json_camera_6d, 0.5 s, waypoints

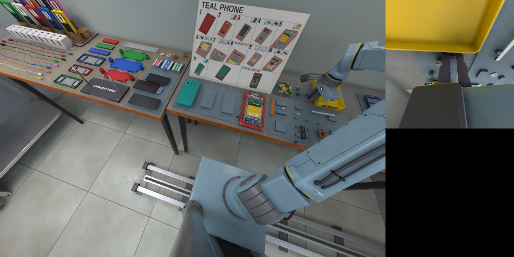R 562 -154 610, 0 46 89, -3 89 -46, 12. Base. Camera 1310, 0 -46 -89
{"arm": {"position": [0.562, -0.154, 0.610], "rotation": [0.999, 0.031, -0.014, -0.034, 0.886, -0.462], "gripper": 0.012}, "base": [0.000, 0.000, 0.000]}

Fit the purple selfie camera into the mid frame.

{"arm": {"position": [0.562, -0.154, 0.610], "rotation": [0.999, 0.031, -0.014, -0.034, 0.886, -0.462], "gripper": 0.000}, "base": [0.000, 0.000, 0.000]}
